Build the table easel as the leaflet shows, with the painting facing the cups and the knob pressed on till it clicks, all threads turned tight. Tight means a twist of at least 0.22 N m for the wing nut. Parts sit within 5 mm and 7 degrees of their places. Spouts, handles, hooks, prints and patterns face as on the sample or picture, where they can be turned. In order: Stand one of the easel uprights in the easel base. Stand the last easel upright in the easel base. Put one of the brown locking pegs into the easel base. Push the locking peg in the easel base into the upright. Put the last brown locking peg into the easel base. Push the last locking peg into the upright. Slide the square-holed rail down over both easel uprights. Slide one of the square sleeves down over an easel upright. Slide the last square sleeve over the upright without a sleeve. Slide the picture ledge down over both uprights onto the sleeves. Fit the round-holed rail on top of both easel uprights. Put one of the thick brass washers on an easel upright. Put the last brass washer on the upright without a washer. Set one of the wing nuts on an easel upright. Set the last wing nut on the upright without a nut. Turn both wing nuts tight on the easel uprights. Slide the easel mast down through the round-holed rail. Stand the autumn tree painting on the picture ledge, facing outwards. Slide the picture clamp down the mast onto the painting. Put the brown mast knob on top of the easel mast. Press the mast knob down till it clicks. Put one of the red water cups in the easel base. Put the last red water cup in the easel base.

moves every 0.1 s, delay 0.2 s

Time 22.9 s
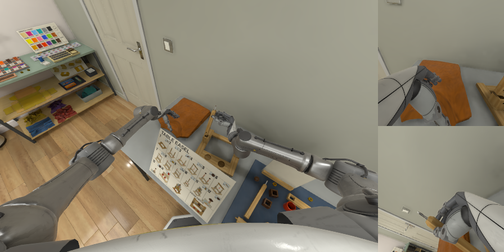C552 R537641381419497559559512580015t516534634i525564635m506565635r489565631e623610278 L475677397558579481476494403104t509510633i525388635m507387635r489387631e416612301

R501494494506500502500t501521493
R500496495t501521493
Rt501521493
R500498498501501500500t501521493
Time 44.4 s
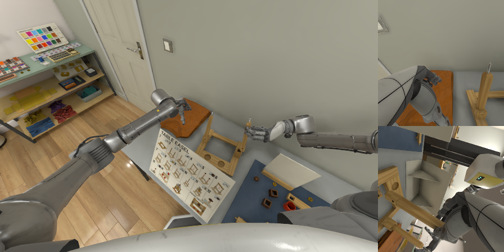C552 R574641354419530551445493417015t516533635i525564636m507564635r488563632e642566285 L496652391538591485480492402104t509510633i525388635m506387635r489387631e416609303

Rt501523492
Rt501523492
Rt501523492
R500499499501500499500t501523492
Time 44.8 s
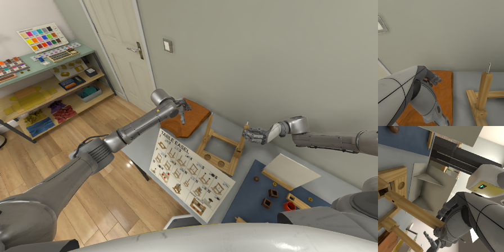C552 R573645354416526548450497413015t516533635i525564636m507564635r488563632e638573289 L496652391538591485480492402104t509510633i525388635m506387635r489387631e416609303

R499502499501498498500t501523492
R499505499501497496500t501523492
R498506499501498497500t501523492
R498504498501499498500t501523492
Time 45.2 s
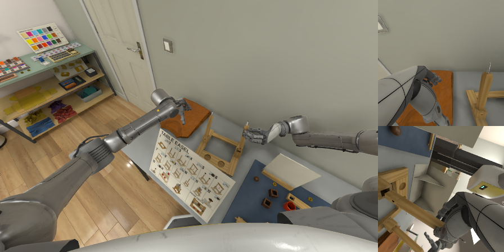C552 R573646354416527546452499412015t516533635i525564636m507564635r488563632e638573289 L496652391538591485480492402104t509510633i525388635m506387635r489387631e416609303

R497502498t501523492
R496500498t501523492
R495499497t501523492
R497499498500500501500t501523492
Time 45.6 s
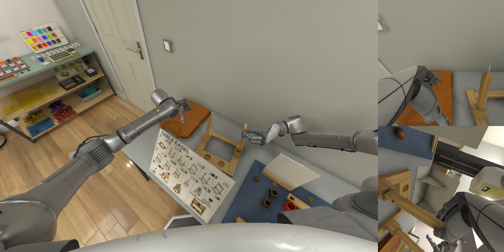C552 R573648354416529545453501412015t516533635i525564636m507564635r488563632e637573290 L496652391538591485480492402104t509510633i525388635m506387635r489387631e416609303

R504500500499500505500t501523492
R510502501498501509500t501523492
R514506502497501511500t501523492
R516509503497501512500t501523492
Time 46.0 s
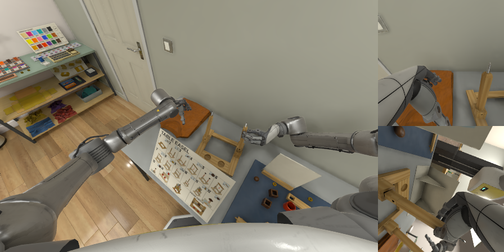C552 R574648354414524545453497412015t516533635i525564636m507564635r488564632e636577291 L496652391538591485480492402104t509510633i525388635m506387635r489387631e416609303

R513508502497501510500t501523492
R508505501498501506500t500523492
R503502500499501503500t500523492
Rt500523492
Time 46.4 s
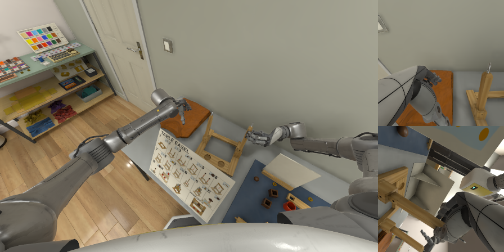C552 R580651355412514545453486413015t516533635i525564636m507564635r488563632e630587292 L496652391538591485480492402104t509510633i525388635m506387635r489387631e416609303

R499499498t500523492
Rt500523492m499495498
Rt500523492
Rt500523492
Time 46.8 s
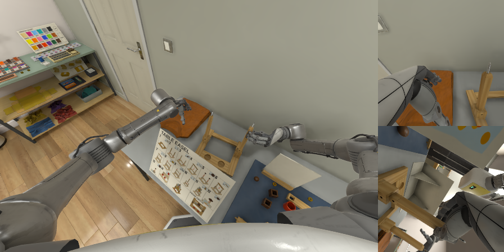C552 R580652355412513546453485413015t516533635i525564636m507564635r488563632e630588292 L496652391538591485480492402104t509510633i525388635m506387635r489387631e416609303

R499501499t500523492
R498505498t500523492
R498510497t500523492
R498513496t500523492
R497512496t500523492
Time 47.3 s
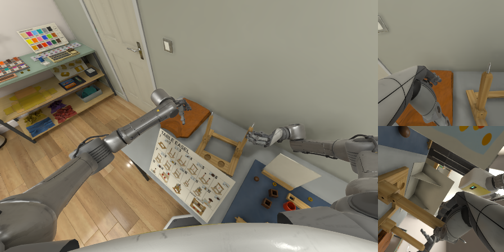C552 R580654355412513546453485413015t516533635i525564636m506564636r488563632e629590293 L496652391538591485480492402104t509510633i525388635m506387635r489387631e416609303

R498508497t500523492
R498504498t500523492
Rt500523492
R499500498500500500500t499523492
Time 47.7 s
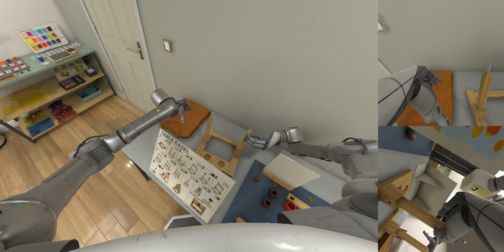C552 R580658354412513546453485413015t516533635i525564636m506564636r488563632e627593293 L496652391538591485480492402104t509510633i525388635m506387635r489387631e416609303

Rt499523492
Rt499523492
R499500498500500500500t499512497i499493498m500497499r500498499
Rt500499500i500499500m500499500r500499500
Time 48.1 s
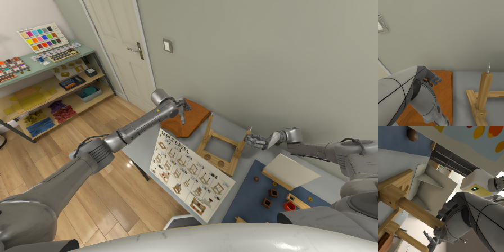C552 R580659354412512546453485413015t516533635i524564636m506564636r488563632e626594293 L496652391538591485480492402104t509510633i525388635m506387635r489387631e416609304

Ri500501500m500501500r500501500
hold
R502499497t500501500i500501500m500502500r500502500
R508497494t500500499i500501500m500502500r500502500
R513496491t499496500i500505500m500505500r500505500
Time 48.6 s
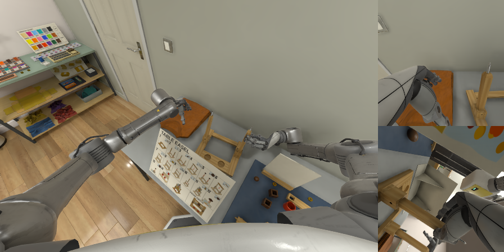C552 R580659354412512546453485413019t515531635i525565636m506565636r488564632e626594293 L496652391538591485480492402104t509510633i525388635m506387635r489387631e416609303

R515496490t499493499i500510499m500508500r500510500e502497499
R511497492m500508500r500509500
R505497496t500498500
Rt500501500i500501500
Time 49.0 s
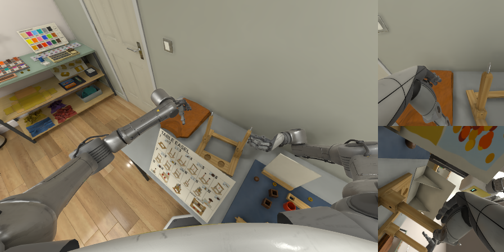C552 R585658351412512546453485413027t515527635i525571636m506570636r488570632e628593291 L496652391538591485480492402104t509510633i525388635m506387635r489387631e416609303

hold
hold
Rt500499500i500501500m500499499
Rt499492502i499511502m500491494r500495497
